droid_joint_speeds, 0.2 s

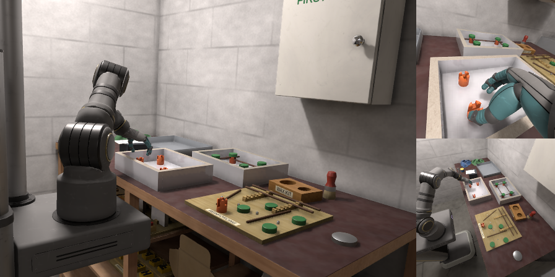R joints -50 49 21 73 112 -67 -28, 435 445 904, 35 36 -87, 69 -72 -2, 47, tips 13 10 104, 18 68 105, 3 70 105. Torso joints 512. Camera -231 -779 1199, 63 76 -17, 78 -63 6

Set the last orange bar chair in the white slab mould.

[0.17, -0.74, -0.13, 0.86, 0.26, 0.08, 0.16, 0.42, 0.000, 0.000, 0.000, 0.000, 0.000, 0.000, 0.000, 0.000, 0.000, 0.002]
